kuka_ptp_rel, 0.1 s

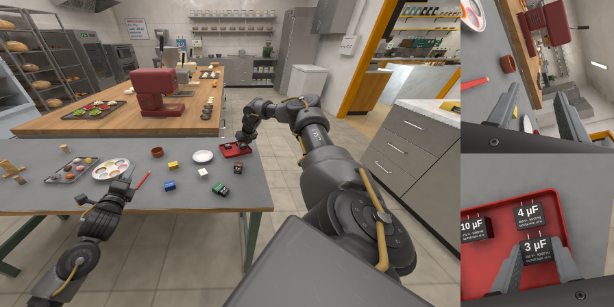R joints 103 61 -123 60 -53 5 -61, 602 -679 882, 35 -17 -92, -43 -90 0, 37. L joints 49 6 -62 84 9 -25 -79, 693 -115 978, 78 -63 0, -32 -39 86, 46. Torso joints 679. Camera 111 -64 1391, 56 -58 -59, -72 -69 0

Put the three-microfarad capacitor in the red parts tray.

R: PTP_REL {A1 -0.38, A2 -0.02, A3 0.05, A4 -0.09, A5 0.31, A6 0.01, A7 0.03}
R: GRIP(0.0)
L: PTP_REL {A1 0.01, A2 -0.04, A3 -0.01, A4 -0.06, A5 0.00, A6 0.01, A7 -0.01}
